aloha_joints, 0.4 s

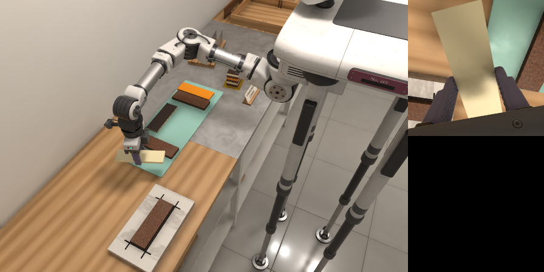R joints -2 105 -93 94 -75 87 71, 591 409 116, 0 -1 -100, 41 -91 1, 50. Torso joints 665. Base. Camera 46 905 984, 33 -58 -74, -88 -47 -2
[-0.038, 1.828, -1.623, 1.632, -1.317, 1.510, 1.232, 0.46, 0.665, 0.000, 0.000, 0.000]

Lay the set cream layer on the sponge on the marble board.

[-0.224, 1.801, -1.611, 1.570, -1.341, 1.531, 0.911, 0.45, 0.665, 0.000, 0.000, 0.000]
